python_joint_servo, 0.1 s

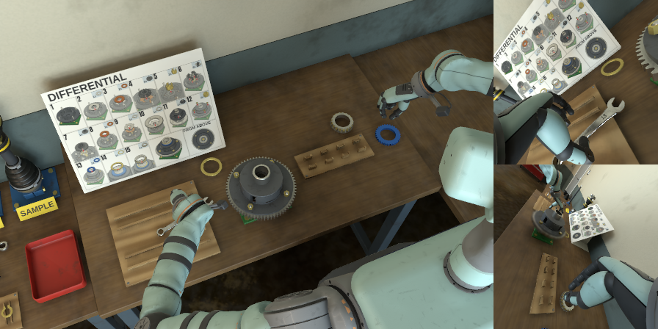R joints 52 72 -56 106 105 -55 0, 473 -229 203, 0 0 -100, 58 82 0, 0, tips 12 30 105, 13 48 106, 5 37 63. L joints 24 53 -39 96 40 -67 81, 495 324 40, 3 -4 -100, -97 -26 -2, 27, tips 13 -12 91, 13 -67 92, 5 -36 62. Torso joints 329. Base. Camera -87 366 1180, 49 -18 -85, -37 -93 -1
right.servo_j([0.915, 1.263, -0.970, 1.853, 1.829, -0.963, -0.001])
right.gripper.move(0.000)
right.move_thumb(0.012, 0.030, 0.105)
right.move_index(0.013, 0.048, 0.106)
right.move_middle(0.005, 0.037, 0.063)
left.servo_j([0.413, 0.920, -0.687, 1.681, 0.696, -1.169, 1.422])
left.gripper.move(0.027)
left.move_thumb(0.013, -0.012, 0.091)
left.move_index(0.013, -0.067, 0.092)
left.move_middle(0.005, -0.036, 0.062)
torso.move(0.329)
base.move(0.000, 0.000, 0.000)

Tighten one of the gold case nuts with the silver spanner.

right.servo_j([0.915, 1.264, -0.970, 1.854, 1.829, -0.962, 0.000])
right.move_thumb(0.013, 0.031, 0.104)
right.move_index(0.013, 0.048, 0.105)
left.servo_j([0.411, 0.907, -0.693, 1.671, 0.678, -1.147, 1.414])
left.gripper.move(0.016)
left.move_thumb(0.014, -0.018, 0.090)
left.move_index(0.014, -0.057, 0.092)
